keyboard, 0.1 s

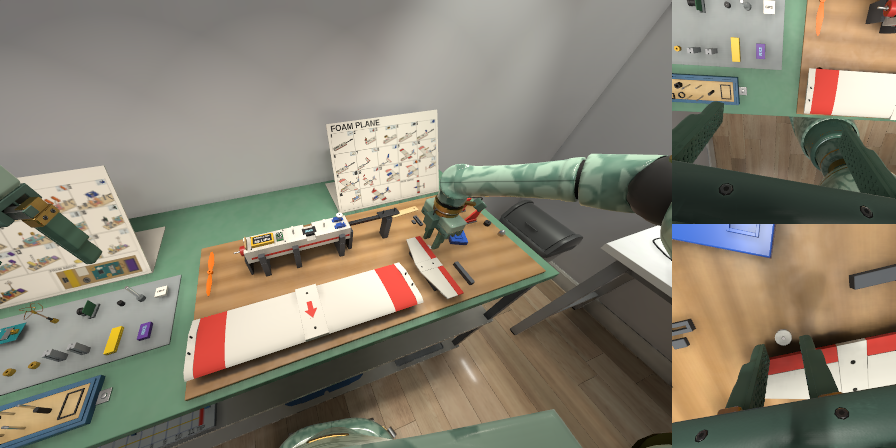R 283 510 424, 1 100 0, 31 0 -95, 30. L -379 234 165, 0 100 0, 99 0 14, 110. Base. Head -8 46. Camera 564, 0 72 69, 100 0 0

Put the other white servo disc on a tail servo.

R> f7
